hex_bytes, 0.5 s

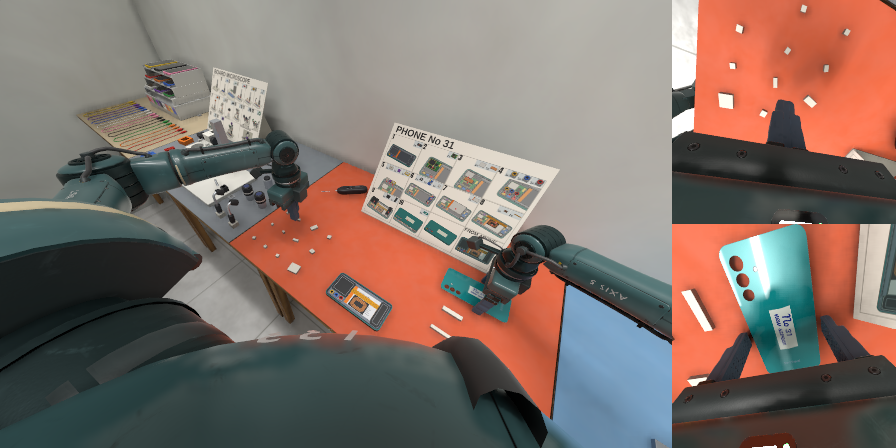R 373 541 260, 0 100 1, 59 0 81, 88. L -119 458 461, 0 100 0, 49 0 87, 0. Base. Head 28 47. Camera 559, 0 73 68, 100 0 0

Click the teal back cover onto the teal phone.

800800800800800800453800800800800800800FF6800800800800800
